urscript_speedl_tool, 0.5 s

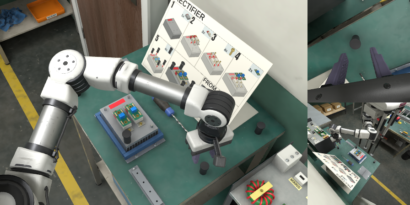R 140 810 420, -1 100 0, -94 -1 -34, 43. Base. Camera 906, 0 80 60, 100 0 0

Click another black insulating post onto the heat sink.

speedl(in_tool([0.008, -0.011, 0.042, -0.01, 0.00, 0.02]), a=5)
rq_move(156)
set_base([0.000, 0.000, 0.000])
